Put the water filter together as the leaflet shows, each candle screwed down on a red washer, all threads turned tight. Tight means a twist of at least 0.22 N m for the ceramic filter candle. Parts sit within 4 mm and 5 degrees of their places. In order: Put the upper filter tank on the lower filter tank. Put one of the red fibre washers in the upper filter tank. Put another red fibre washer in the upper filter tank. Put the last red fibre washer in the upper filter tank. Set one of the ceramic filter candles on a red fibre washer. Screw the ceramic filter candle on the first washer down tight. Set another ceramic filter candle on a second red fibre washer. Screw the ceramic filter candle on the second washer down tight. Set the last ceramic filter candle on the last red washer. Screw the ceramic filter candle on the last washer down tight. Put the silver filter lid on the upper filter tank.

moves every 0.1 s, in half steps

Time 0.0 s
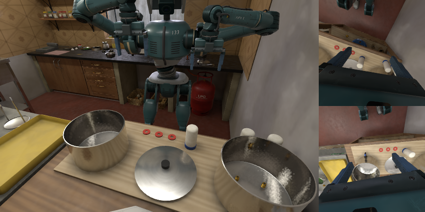C532 R471544426500600499598500483110e411503468 L552561426500600500599500483110e622518450

hold
R500496500 L500496500
R500484500e500484500 L500484500e500484500
R500468500e500466500 L500468500e500466500
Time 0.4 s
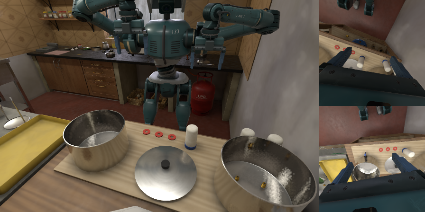C532 R471542426500600499598500483110e411501468 L552559426500600500599500483110e622517450

R500454500e500456500 L500454500e500456500
R500446500e503454501 L500446500e498454501
R500452500e503456501 L500452500e498456501
R500460500e500460500 L500460500e500460500
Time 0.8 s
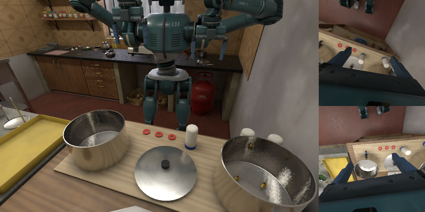C532 R471531426500600499598500483110e411492469 L552548426500600500599500483110e622508450

R500460500e499460498 L500460500e500460500
R500460500e500458500 L500460500e500460500
R500460500e500460500 L500460500e500460500
R500462500e500462500 L500462500e500462500
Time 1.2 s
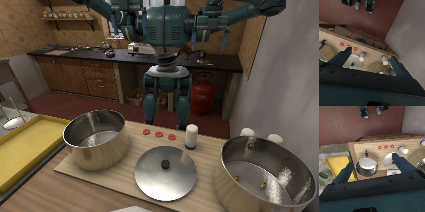C532 R471522426500600499598500483110e411483469 L552539426500600500599500483110e622499450

R500468500e497464499 L500468500e500464500
R500480500e497470499 L500480500e502470499
hold
hold
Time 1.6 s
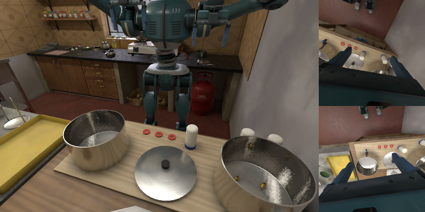C532 R471519426500600499598500483110e411477468 L552536426500600500599500483110e622493450

hold
hold
hold
B501499497
B504498488
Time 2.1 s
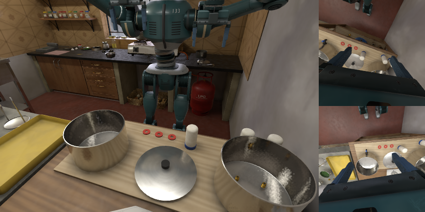C532 R470519426500600499598500482110e411477469 L552536426500600500598500483110e622493449

B508495475
B512491461
B515488448
R496500500 B518486438
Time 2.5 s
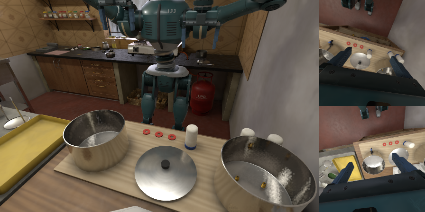C532 R456519427500600499596500472110e401477476 L537536418500600500596500472110e609493434

B520485431
B521484428
B521484427
B521484427
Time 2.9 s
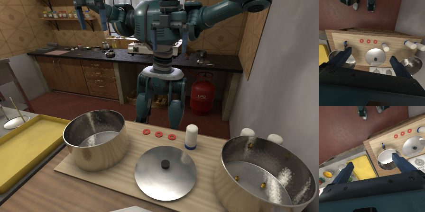C532 R429519434500600499588500452110e385477494 L506536408500600500588500452110e580493408

B520485432
B518487440
B515489450
B511492462
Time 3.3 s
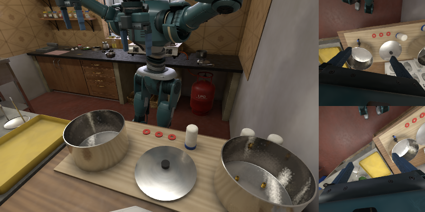C532 R406519445500600499577500437110e375477511 L477536405501600500577500437110e550493391

B507495475
hold
hold
hold
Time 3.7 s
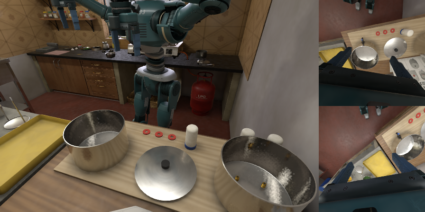C532 R401519448500600499574500433110e373477516 L471536405500600500575500433110e543493388

hold
hold
L512506492500500500460
L528514479500500500460
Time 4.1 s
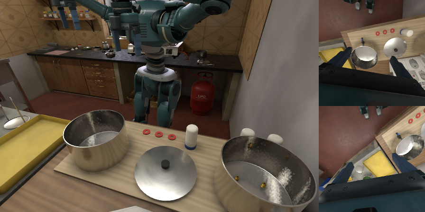C532 R401519448500600499574500433110e373477516 L472536404500600500575500433108e544494388

L550528462500500500460
L570540447500500500460
L585552438500500500460
L591558432499500498463
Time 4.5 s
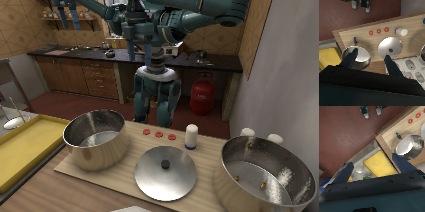C532 R402519448500600499574500433110e373477516 L485544394500600500575500433072e559504392

L595560430
L595558430
L593558431
L593560431
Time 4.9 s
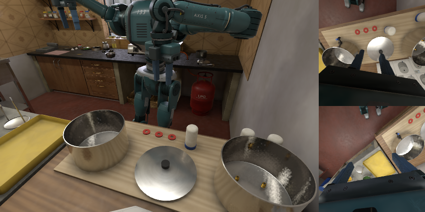C532 R402519448500600499574500433110e373477516 L505557379500600500575500433044e575515402

L592560430
L595560430
L593560431e525520532
L593560431e517518525
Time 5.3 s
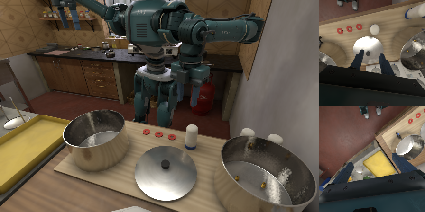C532 R402519448500600499574500433110e373477516 L525570364500600501575501433044e583520411

L592560430e509512513
L590558430e501504502
L584556436499500498500
L574550443
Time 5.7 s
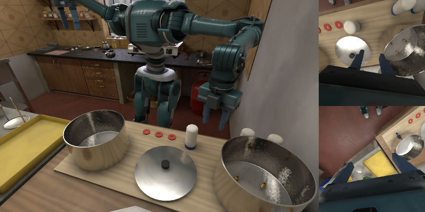C532 R402519448500600499574500433110e373477516 L545583350499600501575501433044e585521413

L553538458
L533524472
L513510485
hold
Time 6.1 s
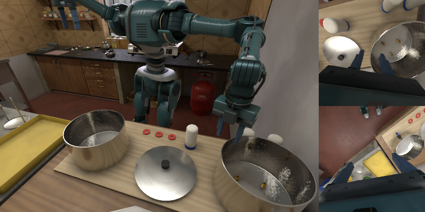C532 R402519448500600499574500433110e373477516 L553589344499600501575501433044e583520411

hold
hold
L497510499
L497526499
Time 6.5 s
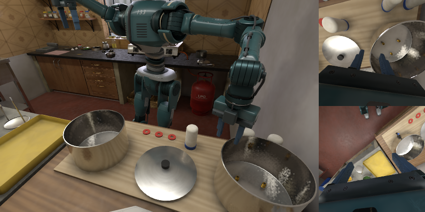C532 R402519448500600499574500433110e373477516 L552590343500600500575500434044e583520410

L496546497
L494558496499500503500
L494564496
L497562499
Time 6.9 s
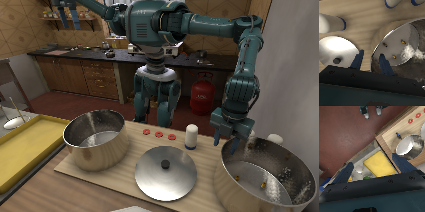C532 R402519448500600499574500433110e373477516 L551602343499600500575501434044e580519407

L500546500
L501528502
L500512500
L500504500
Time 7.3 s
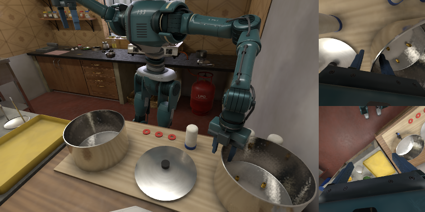C532 R402519448500600499574500433110e373477516 L551609343498600500575501434044e577519404

hold
L500500500500500500460
L500498500500500500460
L500498500500500500461
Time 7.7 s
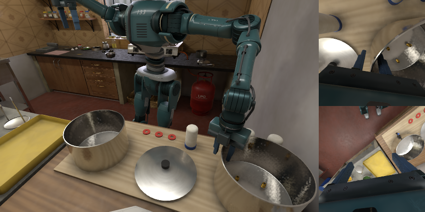C532 R402519448500600499574500433110e373477516 L551609343498600500575501434030e577519404

L500500500
hold
hold
hold
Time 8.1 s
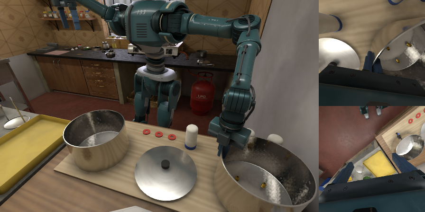C532 R402519448500600499574500433110e373477516 L551609343498600500575501434003e577519404

hold
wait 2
L500486500
L498468501
L489444501
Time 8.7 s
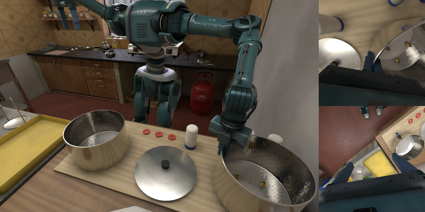C532 R402519447499600500574500433110e373477516 L551607343496600503575504434003e578519405

L475426504
L451418513
L430428521
L417440526
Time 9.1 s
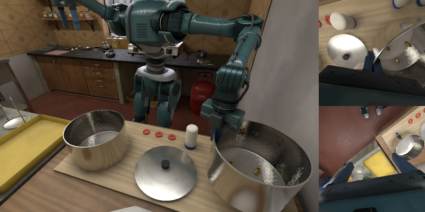C532 R402519448499600500574500433110e373477516 L542592346497600502575503434003e581519408

L411450528
L408454530
L406458531496500497500
L404462532
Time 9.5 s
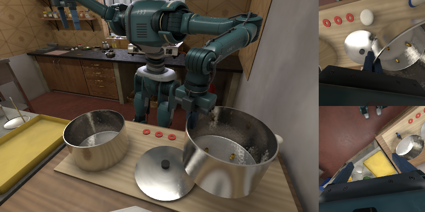C532 R402519448499600500574500433110e373477516 L522583353497600502575504434003e577518404

L404466532
L404468532
L404470532
L402470533496500496500e440476461
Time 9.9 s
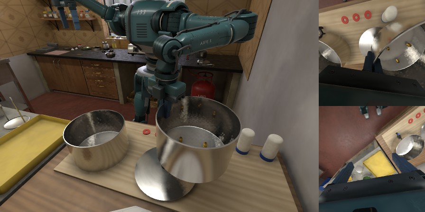C532 R402519448499600500574500433110e373477516 L502577360497600502575504434003e568515396

L403472535e433474460
L402472533e428474462
L405476534e422476465
L404476532
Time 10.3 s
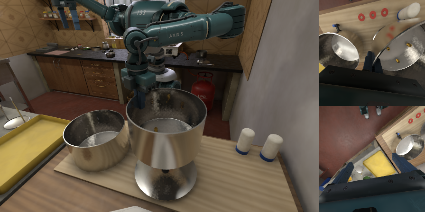C532 R402519448500600500574500433110e374477516 L481572368498600503576503435003e553510388

L401478534
L403480535
L403482535496500496500
L403482535e403482488
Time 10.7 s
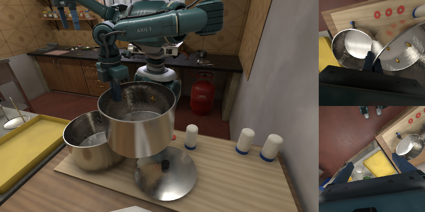C532 R402519448499600500574500433110e373477516 L459569375498600503576503435003e535507383

L403484535e402480495
L403486535e398482502
L403488535e397488509
L402490536e396490516
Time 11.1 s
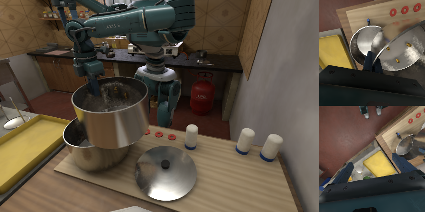C532 R402519448499600500574500433110e373477516 L438567383498600503576503435003e514505383

L403494535e397496522
L408502535e398498528
L419510529
L443514520
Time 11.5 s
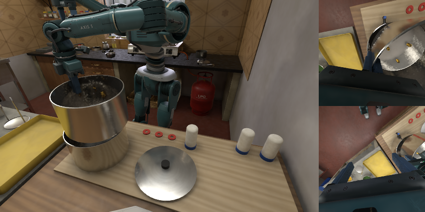C532 R402519448500600500574500433110e373477516 L418569390498600503576503435003e493506388

L471514510
L492508502
hold
hold
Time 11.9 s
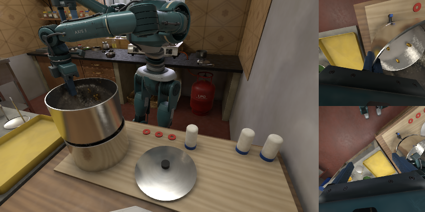C532 R402519448500600500574500433110e373477516 L414572391498600503576504435003e489508389

L504494500495498494500
L504494500492498493500
L502494499492500493500
hold
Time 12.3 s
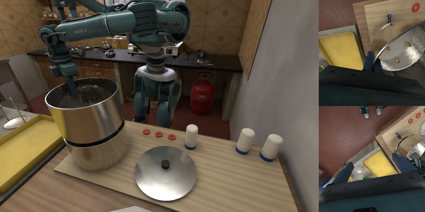C532 R402519448500600500574500433110e373477516 L414572391499600501576502435003e489508390

hold
L504494500495500494500
hold
hold
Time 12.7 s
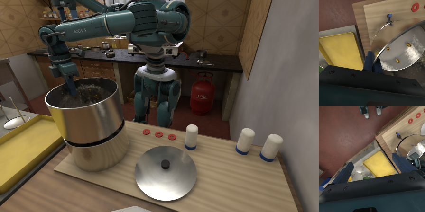C532 R402519448500600500574500433110e373477516 L414572391500600501576501435003e489508390

L503500501
L504504500495500494500
L507506501
L505504502496502493500
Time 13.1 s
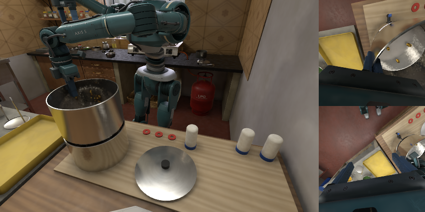C532 R402519448500600500574500433110e373477516 L414573392500600501576500435003e489508390

L504504500496502493500
L502504499495500494500
L502504499
L503504501
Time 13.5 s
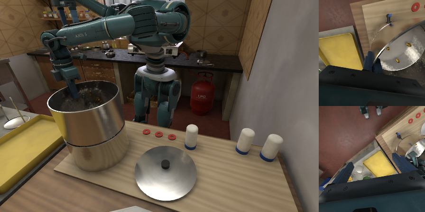C532 R402519448500600499574500433110e373477516 L415576392501600501576500435003e488510390

L503506501
L502506499
L502504499
L503504501
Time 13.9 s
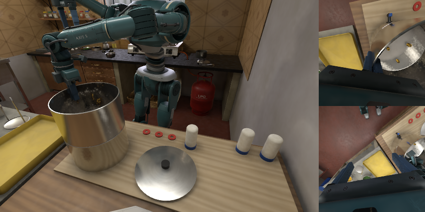C532 R402519448500600499574500433110e373477516 L414577392501600500576500435003e488510390

hold
hold
L500494500496500496500
hold
hold
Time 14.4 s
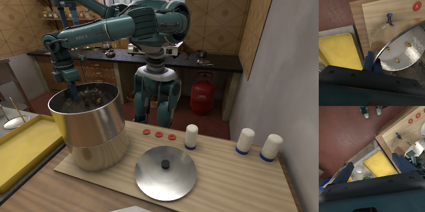C532 R402519448500600500574500433110e373477516 L414577392501600500576500435003e488511390

hold
L500500500500500500527
hold
hold
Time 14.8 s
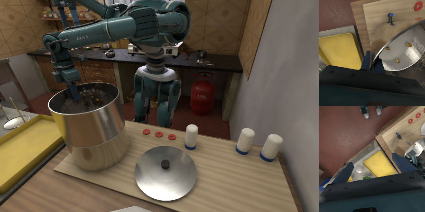C532 R402519448500600499574500433110e373477516 L414577392499600501576501435016e489511389

hold
hold
hold
hold
L502494499
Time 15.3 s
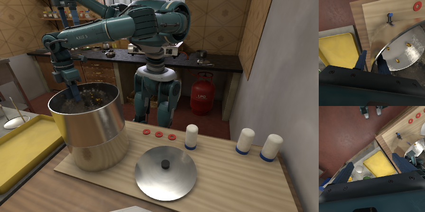C532 R402519448500600499574500433110e373477516 L414577392500600500576500435030e488511390

L504484500502500499500
L504458500
L503428501
L503420501
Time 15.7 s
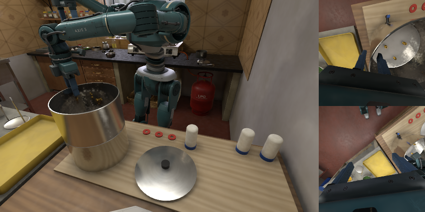C532 R402519448500600499574500433110e373477516 L415568392501600501576500435030e489507390

L507430501e508462503
L530446505
L557454507
L588468510500498500500
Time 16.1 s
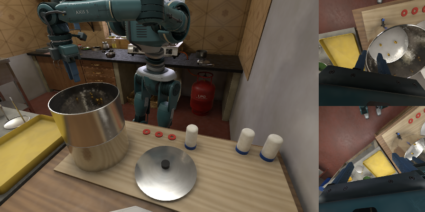C532 R401519448500600499574500433110e373477516 L422555393501600501576500435030e496500388

L607482514500496500522
L619498515502494499500e615494479
L622510515
L617524515502496499500
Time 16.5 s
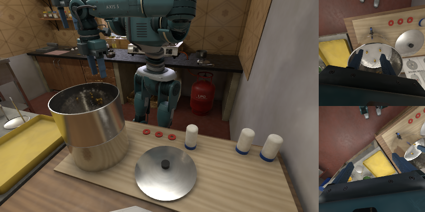C532 R402519448500600499574500433110e373477516 L446554396500600500578500437052e520499384

L615538516502494499500
L610554515
L603566514500496500500
L590582511500496500500
